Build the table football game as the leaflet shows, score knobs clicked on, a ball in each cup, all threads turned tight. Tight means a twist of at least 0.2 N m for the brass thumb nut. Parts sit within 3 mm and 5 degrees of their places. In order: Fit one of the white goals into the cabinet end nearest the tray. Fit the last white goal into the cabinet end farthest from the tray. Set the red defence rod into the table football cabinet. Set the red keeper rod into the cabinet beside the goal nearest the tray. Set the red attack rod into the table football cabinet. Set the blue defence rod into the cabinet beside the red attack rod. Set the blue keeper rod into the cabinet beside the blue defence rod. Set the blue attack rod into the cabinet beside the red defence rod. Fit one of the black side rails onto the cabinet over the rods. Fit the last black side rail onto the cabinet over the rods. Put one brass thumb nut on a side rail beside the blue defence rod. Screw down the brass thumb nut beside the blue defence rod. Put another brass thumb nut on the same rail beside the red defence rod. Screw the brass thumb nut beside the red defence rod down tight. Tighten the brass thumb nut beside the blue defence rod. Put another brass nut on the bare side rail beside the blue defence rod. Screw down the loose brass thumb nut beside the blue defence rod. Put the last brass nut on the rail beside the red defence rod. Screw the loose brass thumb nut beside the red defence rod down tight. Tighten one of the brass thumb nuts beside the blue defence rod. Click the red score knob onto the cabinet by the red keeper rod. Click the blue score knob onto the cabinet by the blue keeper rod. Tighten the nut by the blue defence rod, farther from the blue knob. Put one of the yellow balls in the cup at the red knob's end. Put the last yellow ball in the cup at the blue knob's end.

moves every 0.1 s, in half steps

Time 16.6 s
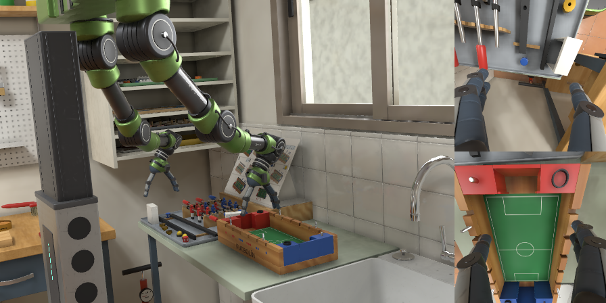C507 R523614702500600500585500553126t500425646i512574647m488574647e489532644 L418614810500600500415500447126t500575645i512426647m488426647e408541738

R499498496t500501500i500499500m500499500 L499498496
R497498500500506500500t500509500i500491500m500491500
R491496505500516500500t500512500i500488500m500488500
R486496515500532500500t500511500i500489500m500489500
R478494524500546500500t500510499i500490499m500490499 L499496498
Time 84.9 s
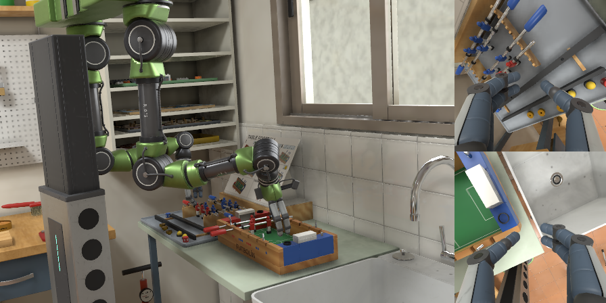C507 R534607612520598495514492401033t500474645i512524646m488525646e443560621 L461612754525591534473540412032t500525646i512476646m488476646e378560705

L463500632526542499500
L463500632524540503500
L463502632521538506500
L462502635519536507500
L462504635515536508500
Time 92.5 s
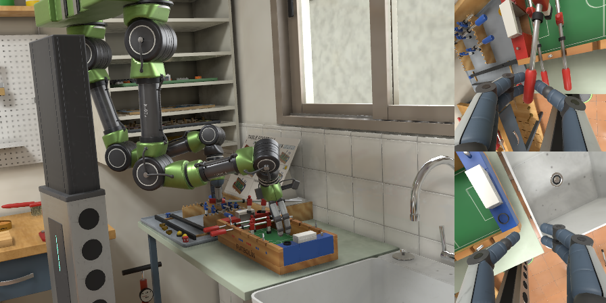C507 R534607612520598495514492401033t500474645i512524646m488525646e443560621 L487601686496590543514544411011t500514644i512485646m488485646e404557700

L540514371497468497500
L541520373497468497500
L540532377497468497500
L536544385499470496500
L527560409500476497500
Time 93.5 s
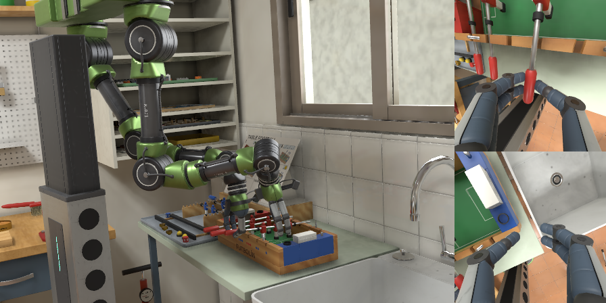C507 R534607612520598495514492401033t500474645i512524646m488525646e443560622 L498619650483590540542543420011t500514644i512485646m488485646e425545683

hold
hold
hold
hold
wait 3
L495498504
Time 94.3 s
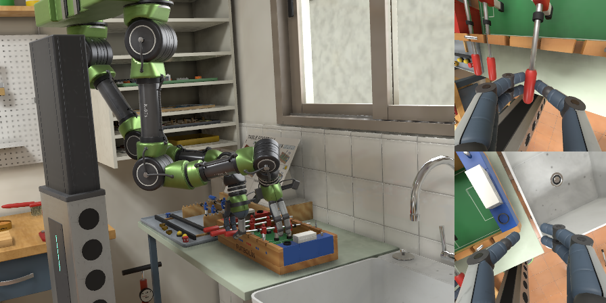C507 R534607612520598495514492401033t500474645i512524646m488525646e443560622 L498619650483591539542542420011t500514644i512485646m488485646e425546683

hold
hold
hold
L496504501504502489500
L494510502507502484500
L494514502507502484500
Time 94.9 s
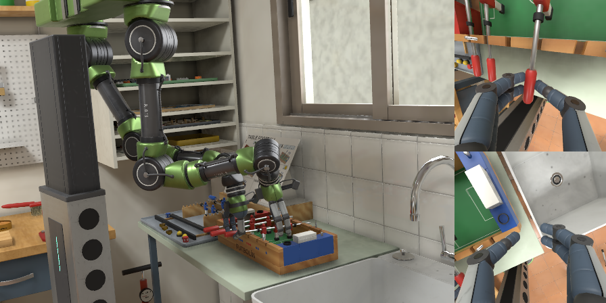C507 R534607612520598495514492401033t500474645i512524646m488525646e443560622 L498620650488590541543542420011t500514644i512485646m488485646e423547683

L496514501
L497514500
L497516500
L497514500
L497512500
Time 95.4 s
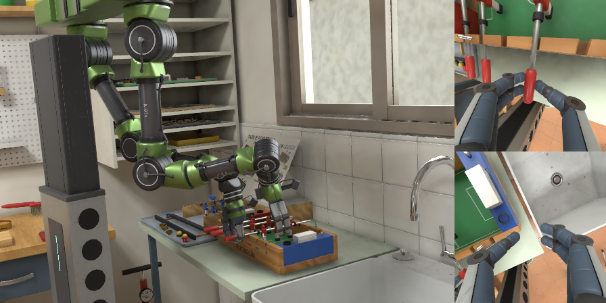C507 R534607612520598495514492401033t500474645i512524646m488525646e443560621 L498623650491590542544542421011t500514644i512485646m488485646e422548683

L497508500
L496506501
hold
hold
hold
Lt500485494i500514494m500515494
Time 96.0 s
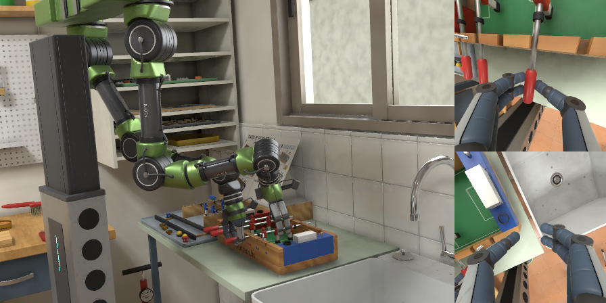C507 R534607612520598495514492401033t500474645i512524646m488525646e443560622 L498625650491590542544542421011t500514644i512485646m488485646e422547683

Lt500495498i500505498m500505498
L498498501t500501500i500499500m500499500
Lt500502500i500498500m500498500
Lt500502500i500497500m500497500
Lt500503500i500496500m500496500
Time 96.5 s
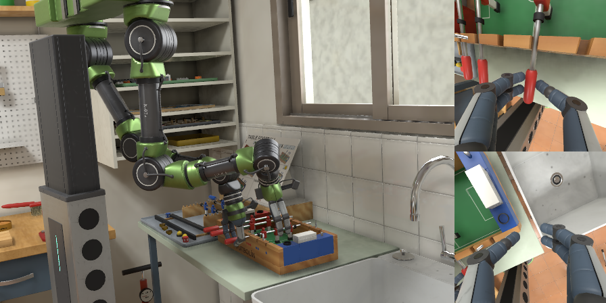C507 R534607612520598495514492401033t500474645i512524646m488525646e443560622 L498625650491590542544542421017t500517645i512483647m488483646e422547683

Lt500506500i500494500m500495500
Lt500506500
Lm500497500
Lt500502501
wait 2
L497498500
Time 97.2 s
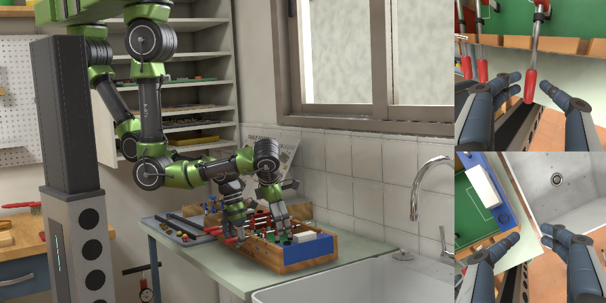C507 R534607612520598495514492401033t500474645i512524646m488525646e443560621 L498625650491590542544542421029t500524646i512477647m488478646e422547683

L497492497
L498486494
L499474496
R497498503 L496462501
R493498516498494501500 L488442513497498500500
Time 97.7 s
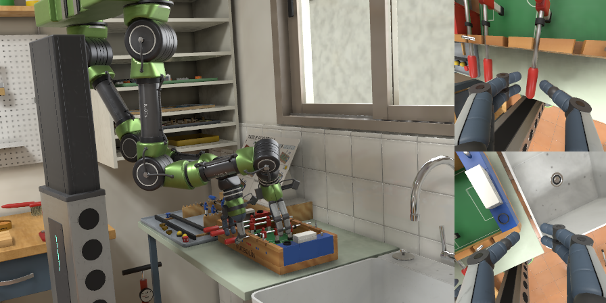C507 R534607612520598495515492401033t500474645i512524646m488525646e443560621 L498620650492590542544541421029t500524646i512477647m488478646e422548683

R489500533497488500500 L475428529494494500500t500502500i500498500m500498501
R480500559496476501500 L457428555490486498500
R472502582496468501500 L438440579486480496500m500498500
R465502604494460502500 L424456596483476496500
R461502617493454501500 L418470604482476494500
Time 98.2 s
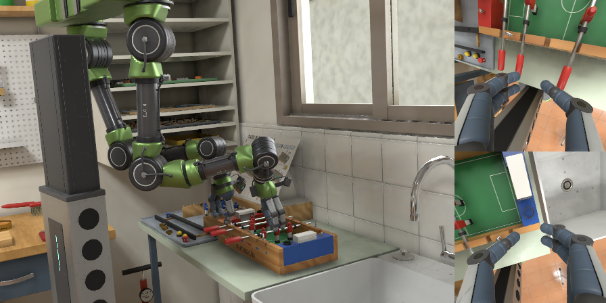C507 R529607627520598495535488407033t500474645i512524646m488525646e439560621 L488607663490594532555532423033t500526646i512476647m488476646e408555694

R460502623493450501500 L418480607482474494500
R459504624493450501500 L418488607484474493500
R459504624493450501500 L418494607482474492500
R459504624493450501500 L416498605482474492500
R460502626494450500500 L415500607484474490500
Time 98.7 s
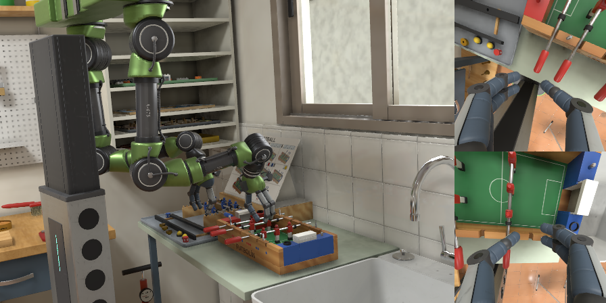C507 R521608655521598496566483427033t500474645i512524646m488525646e439560617 L470605686491598516570518431033t500526646i512475647m488475646e382560707

R460502626493450498500 L416500605484474490500
R460502626493450498500 L416500605485474489500
R457504626493450498500 L420502603485476489500
R459504624493452498500 L426502592487478490500
R459504624495452497500 L436504579489482491500
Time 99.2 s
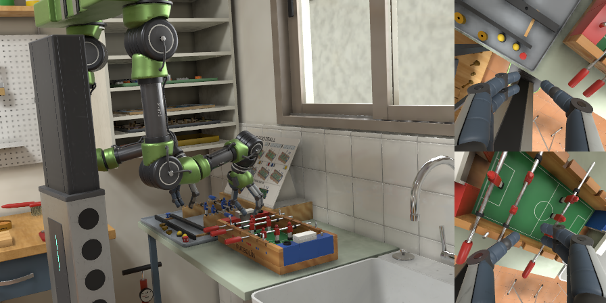C507 R513609682524597498588477458033t500474645i512524646m488525646e448560619 L454606708497600503583504444033t500526646i512475647m488475646e357557704

R462502625495452497500 L452504557494486492500
R462502625496450495500 L467506539495490494500
R462504625496450495500 L483504520
R460504623495450494500
R460504623495450494500
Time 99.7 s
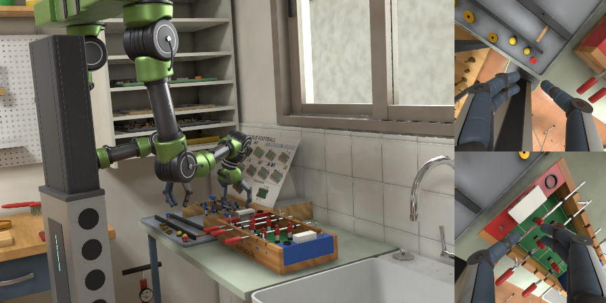C507 R505610709528596503596472493033t500474645i512524646m488525646e458559633 L448607715500600500586499449033t500526646i512475647m488475646e351555697

R460506623496450493500
R459508624498452494500
R460510623498452494500
R462514622498452494500
R462518619499452493500
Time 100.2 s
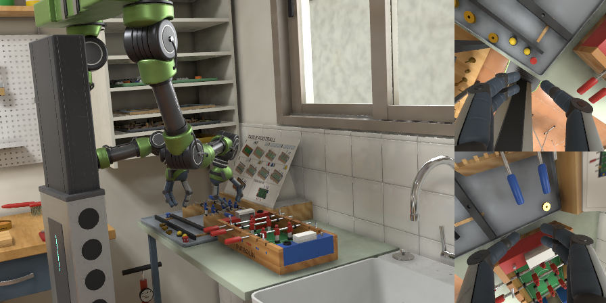C507 R496613737530595511590468529033t500474645i512524646m488525646e463553653 L448607715500600500586500449033t500526646i512475647m488475646e351555697

R466524605500458494500
R471530586500466494500
R480532554500478497500
R489528528502488499500
R497518508502494499500
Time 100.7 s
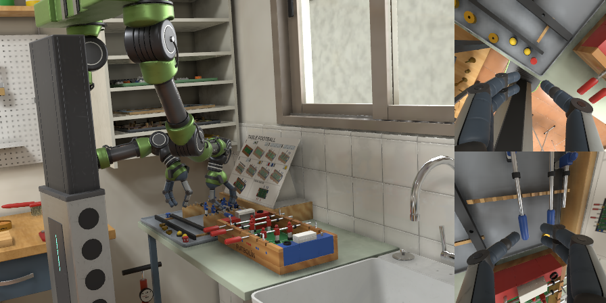C507 R492620752530594517582466546033t500474645i512524646m488525646e464545669 L448607715500600500586499449033t500526646i512475647m488475646e351555697

hold
hold
hold
hold
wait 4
R499498496 L502500496
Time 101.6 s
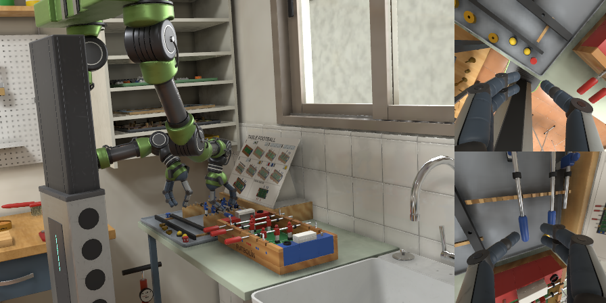C507 R492620752530594517581465547033t500474645i512524646m488525646e464544669 L448607715500600500586499449033t500526646i512475647m488475646e351555697

hold
hold
hold
R500510497
R499522496
R499536496
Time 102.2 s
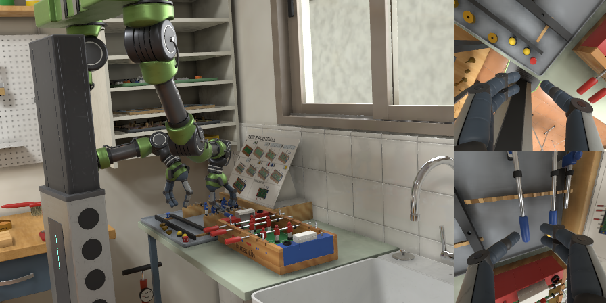C507 R492622752530594517581465547033t500474645i512524646m488525646e464544670 L449607715500600500586500449033t500526646i512475647m488475646e351555697

R500544497
R500540497
R500532497
R499518496
hold
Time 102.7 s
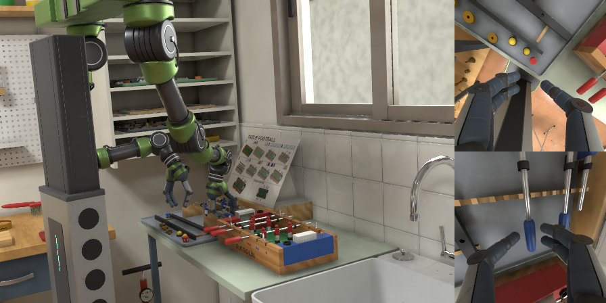C507 R492630751530594517581465547033t500474645i512524646m488525646e465543672 L449607715500600500586500449033t500526646i512475647m488475646e351555697

hold
R499498498t500504500i500496500m500497500
Rt500512500i500489500m500489500
Ri500489500m500489500
Rt500502500i500498500m500499500
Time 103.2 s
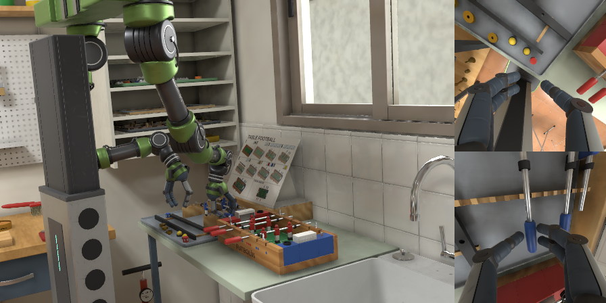C507 R492630752530594517581465547016t500483646i512517647m488517646e465542672 L448607715500600500586500449033t500526646i512475647m488475646e351555697

Rt500509497i500493498m500493498
Rt500517492i500486495m500487495
Rt500523488i500481492m500482493
Rt500521489
Ri500481492m500482493
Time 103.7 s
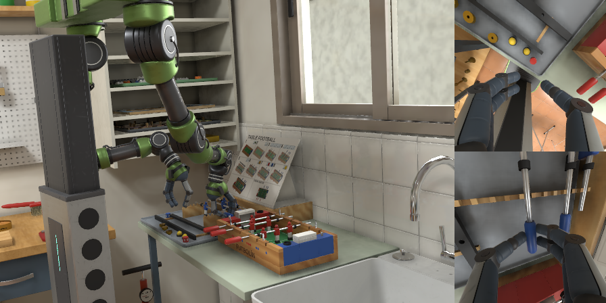C507 R492630752530594517581465547011t500487644i512516646m488516646e465542672 L449607715500600500586499449033t500526646i512475647m488475646e351555697

Rt500519491
hold
hold
R500484497
R500468497502500499500
R500446494503500495500
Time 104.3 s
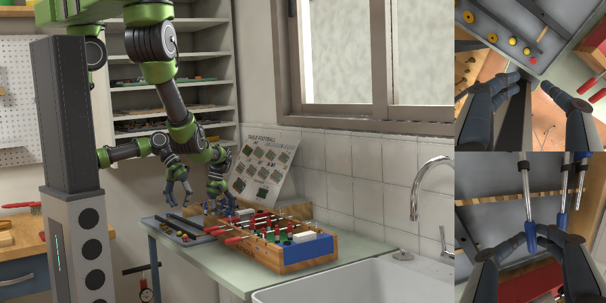C507 R492627752531594518581465547011t500487644i512516646m488516646e465543671 L449607715500600500586499449033t500526646i512475647m488475646e351555697

R505428490506498492500
R514410480511492485500
R530396467514484480500
R548398448518474474500
R565408434519466476500
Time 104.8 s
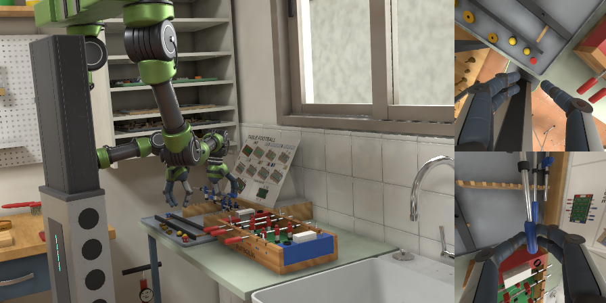C507 R498607746540587530570450551011t500487644i512516646m488516646e461551658 L448607715500600500586499449033t500526646i512475647m488475646e351555697

R580426421517458480500
R590442415515454484500
R596458413511452488500 L500500497
R599470410509450492500i500480491m500481492
R601480409505448496500
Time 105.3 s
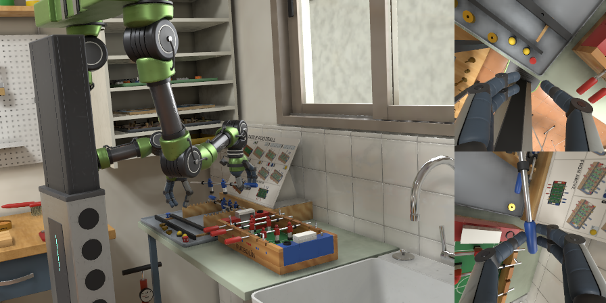C507 R518596729533579552545439565011t500487644i512515646m488516646e461557641 L449607714500600500586499449033t500526646i512475647m488475646e351555697

R601488409502448499500
R601494409500448500500
R601496409500446500500
R602498410498446501500
R602500410494446502500t500518492
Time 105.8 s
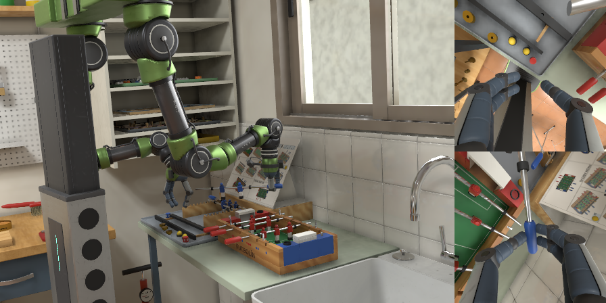C507 R540596710509579560516439578011t500487644i512515646m488516646e469556637 L449607714500600500586500449033t500526646i512475647m488475646e351555697

R602502410488448502500
R599506413483448501500
R595508417477450498500
R591512422472452498500
R587520426469454495500
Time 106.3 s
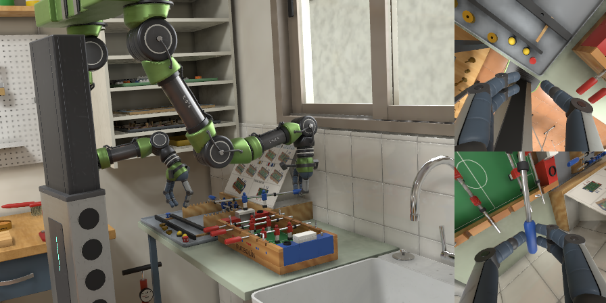C507 R561598691488587548485451586011t500486644i512515646m488515646e486550640 L449607714500600500586500449033t500526646i512475647m488475646e351555697

R582530430468456493500
R578546431472458492500
R572562436478462493500
R555576450486470493500
R535582467493480495500
